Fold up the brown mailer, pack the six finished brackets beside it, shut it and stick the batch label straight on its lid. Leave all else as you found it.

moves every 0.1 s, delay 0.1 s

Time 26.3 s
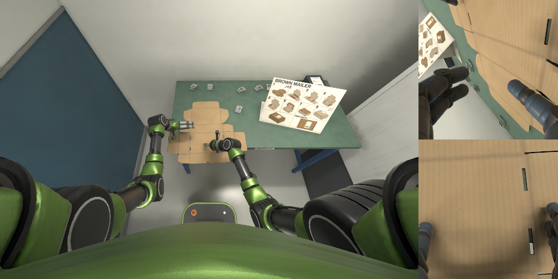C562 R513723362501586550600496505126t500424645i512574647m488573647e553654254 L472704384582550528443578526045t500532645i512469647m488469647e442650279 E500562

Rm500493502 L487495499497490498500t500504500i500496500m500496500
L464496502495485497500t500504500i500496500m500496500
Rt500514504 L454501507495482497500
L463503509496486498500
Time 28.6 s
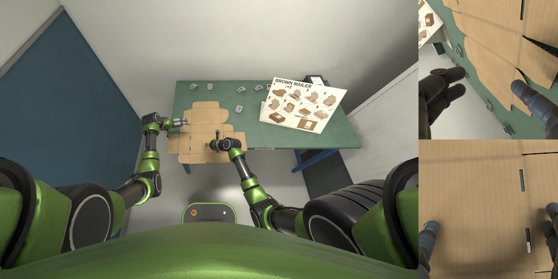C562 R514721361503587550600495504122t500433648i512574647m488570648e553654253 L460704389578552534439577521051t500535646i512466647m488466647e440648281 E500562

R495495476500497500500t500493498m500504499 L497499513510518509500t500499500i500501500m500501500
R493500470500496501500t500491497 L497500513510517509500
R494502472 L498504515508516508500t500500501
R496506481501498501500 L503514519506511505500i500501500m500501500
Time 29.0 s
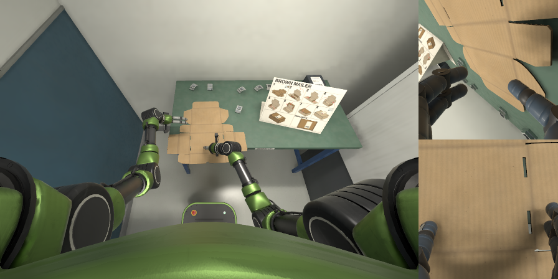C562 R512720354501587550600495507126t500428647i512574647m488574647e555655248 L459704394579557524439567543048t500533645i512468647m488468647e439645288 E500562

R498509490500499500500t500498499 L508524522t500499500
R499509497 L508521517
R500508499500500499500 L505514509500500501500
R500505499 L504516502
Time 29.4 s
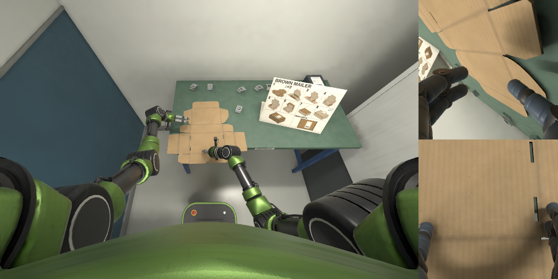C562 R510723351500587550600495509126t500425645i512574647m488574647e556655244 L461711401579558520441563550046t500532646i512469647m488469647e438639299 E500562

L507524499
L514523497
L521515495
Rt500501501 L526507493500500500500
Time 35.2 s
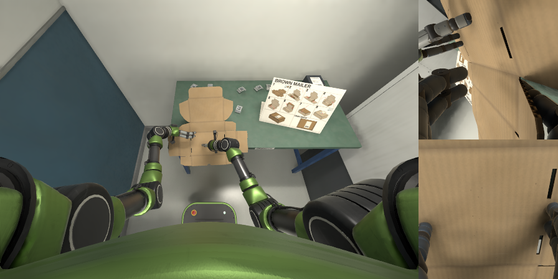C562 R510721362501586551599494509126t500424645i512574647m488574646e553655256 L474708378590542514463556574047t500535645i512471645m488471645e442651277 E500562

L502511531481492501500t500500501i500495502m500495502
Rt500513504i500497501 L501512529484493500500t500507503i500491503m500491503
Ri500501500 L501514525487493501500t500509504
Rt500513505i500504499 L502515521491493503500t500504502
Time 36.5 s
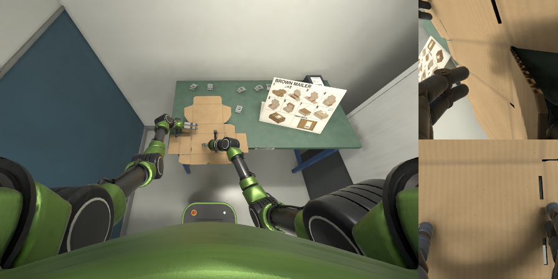C562 R511723362500587550600496507126t500424645i512574647m488574647e553654255 L475718393585550516449572547047t500533646i512470647m488470647e442641297 E500562

R503507505t500514504 L503500509500503500500
R503507507 L504501513t500497499
R503506508m500491503 L503501514500503501500t500497499
R502502505t500512504
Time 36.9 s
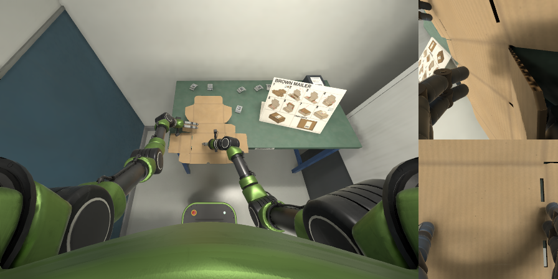C562 R511723364500587550600496507126t500427646i512574647m488572647e552654257 L476718395586549514451572549046t500532645i512470647m488470647e442637303 E500562

R502497503501501497500t500510504m500494502 L501500505
R502493503504500497500m500495502
R502492504508500498500t500507502m500497501
R502493508515500500500t500502501m500505498 Lt500501501
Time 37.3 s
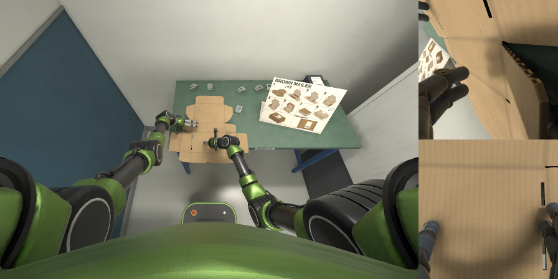C562 R511721365501586551600495507120t500433649i512574647m488566649e552654256 L476719397586550513451572549043t500530645i512470647m488470647e441633307 E500562

R502496512519500501500t500494498m500507497
R503502512520500501500t500490497m500507498 Lt500502501
R503506511518500501500t500491497
R502509507513500500500t500494497 Lt500502500
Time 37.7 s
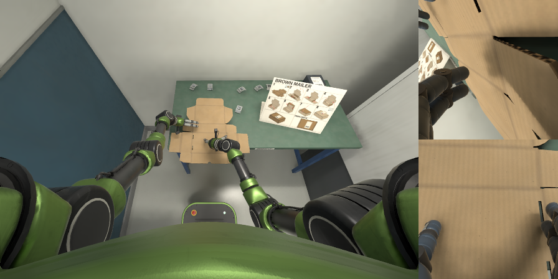C562 R511720369500575566600494506125t500431648i512574647m488572647e553654253 L476719397586550513451572549044t500530645i512470647m488470647e442633307 E500562

R501511503
R500512500503500499500t500498499 Lt500503500
R500512499
R500510499 L500499498
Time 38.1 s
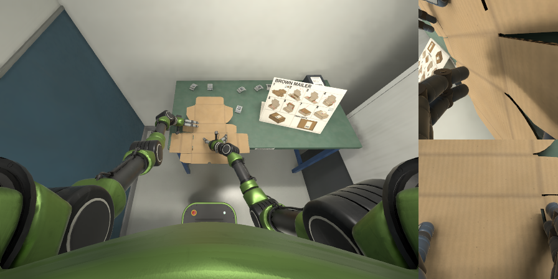C562 R512723371500567574600494505126t500425645i512574647m488574647e553654253 L476719397585550513451572549044t500531645i512470647m488470647e441633307 E500562

hold
Rm500500499
hold
hold
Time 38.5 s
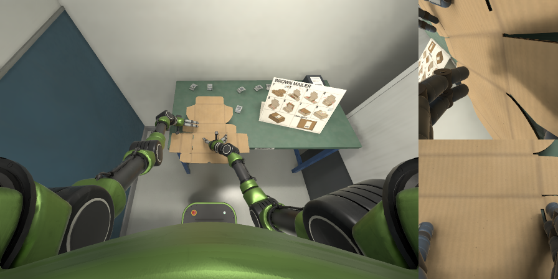C562 R512723372500566575600494505126t500425645i512574647m488574647e553654254 L476718398586550513451571550046t500533645i512470647m488470647e441633308 E500562

R500509498499501497500 L503501499500500501500
Rm500499501 L507501499500500502500
L510500499501500502500
L511499499501501502500
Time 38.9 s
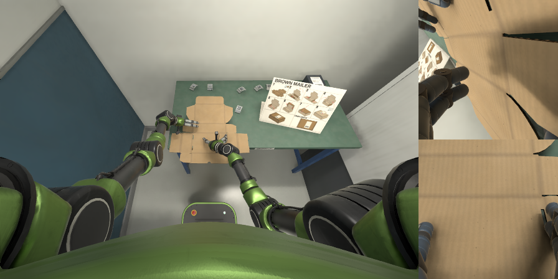C562 R512723372499566575600495505126t500425645i512574647m488575646e553654254 L477718398585551513450571550046t500533645i512470647m488470647e442634307 E500562

Rm500498501 L509494498500502498500t500500501
L506487496499504495500
L503482492499506493500t500497501
Rm500497501 L501479488501507494500t500495500
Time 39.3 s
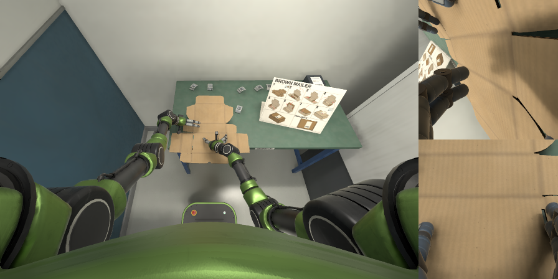C562 R512723372499566575600495505126t500425645i512574647m488575646e553654254 L479717397585551511451571551050t500537646i512470647m488470647e443635306 E500562

L500478484504507497500t500493499
L500479479506506499500t500491499
L501482475508505501500t500490499
Rm500497501 L500485472509505501500t500491499i500498500m500498500
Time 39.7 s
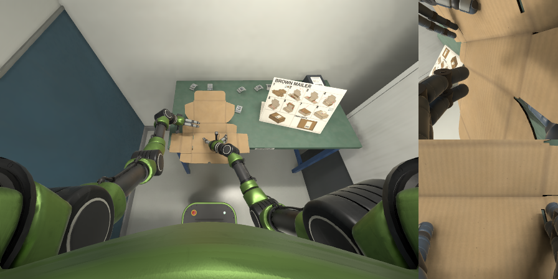C562 R512723372500566575600495505126t500425645i512574647m488575646e553654254 L479710391588547506458570558050t500537646i512469647m488469647e442642295 E500562

L500489471511505500500
Rm500496502 L499492472512504499500t500494498i500497500m500497500
L499496474513503498500
L499498476514502496500t500496498i500497500m500497500
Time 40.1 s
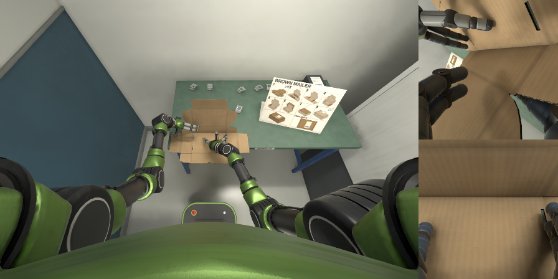C562 R512723372500566575600494505126t500424645i512574647m488575646e553654254 L479707383588547507461563567050t500535646i512468647m488468647e442648284 E500562

Rt500501501 L498502477515503494500
L497504479516504493500t500497499
L497505484512503495500
Rt500503502
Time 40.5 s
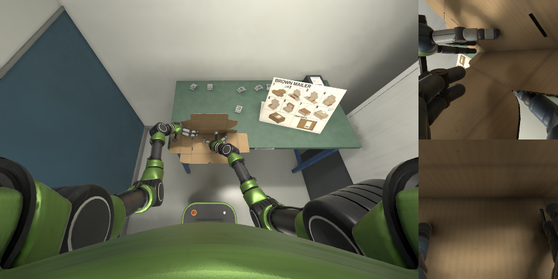C562 R512723372499566575600495506126t500423645i512574647m488574647e553654254 L478706376591540511467552578054t500537645i512465647m488465647e442651274 E500562

Rt500504502
hold
Rt500505501
Rt500506501m500498500
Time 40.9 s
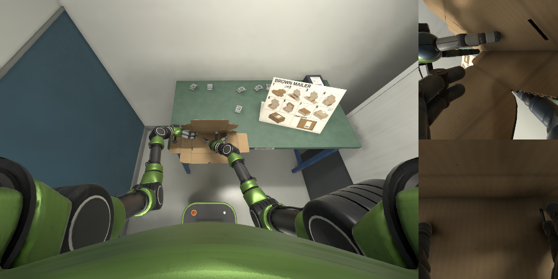C562 R511723372499566575600495506126t500422645i512574647m488573647e553654254 L478707375592537513469548582054t500537645i512465647m488465647e442652272 E500562

L499503494499499500500t500496500i500499500m500499500
L499504489500498499500
Rt500507503 L500503492497496500500i500502500m500502500
L501501504490495503500t500493499i500506499m500506499
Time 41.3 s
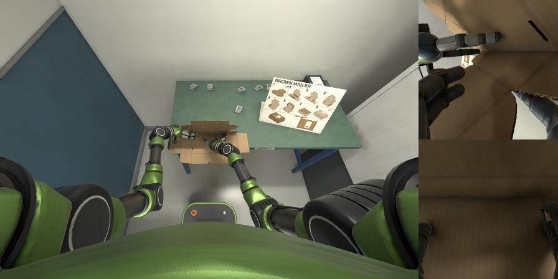C562 R511723372499566575600496506126t500423644i512574647m488574646e553654254 L478707374592537514468548582055t500537645i512465647m488465647e442652270 E500562

L501498516483494505500t500486497i500511498m500511498
Rt500508504m500497502 L501497524479494507500t500478494i500516496m500516496
L500499532479492507500t500482496i500511498m500511498
Rt500508504 L499504540480489505500t500503502i500495502m500495502
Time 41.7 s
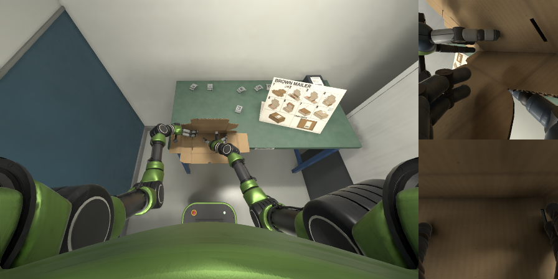C562 R511723372499566575600495506126t500424644i512574647m488575646e553654254 L478706378589543514462557573037t500529644i512475645m488475645e442651274 E500562

L498511543482487504500t500510503m500490503
Rm500495502 L497519541485486503500t500513503
Rt500508503 L498519530489489503500t500508502m500496501
L498513517t500503501m500499500
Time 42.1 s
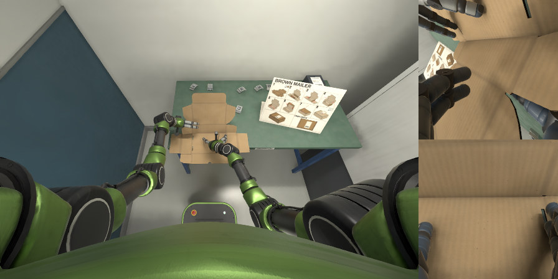C562 R511723372499566575600494506126t500424645i512574647m488575647e553654254 L478710392585550515450569553044t500532645i512471646m488470647e443644292 E500562

Lt500499500
Lt500497499
Lt500497499
Rt500509503m500494501
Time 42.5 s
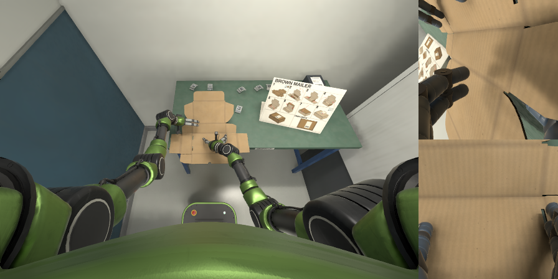C562 R511723372499566575600494506126t500424645i512574647m488575647e553654254 L477713396583552517446570546047t500534646i512470647m488469647e443641297 E500562

hold
hold
Rm500494502
L500501501
Rt500510504m500494503
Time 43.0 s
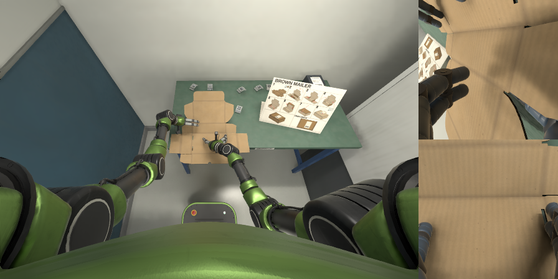C562 R511723372499566575600495506126t500424645i512574647m488575646e553654254 L477713396583553517446570546045t500532645i512470647m488469647e443641297 E500562

hold
Rm500493503
Rt500510504 L500499500
hold
Rm500493503 L498500499499499500500
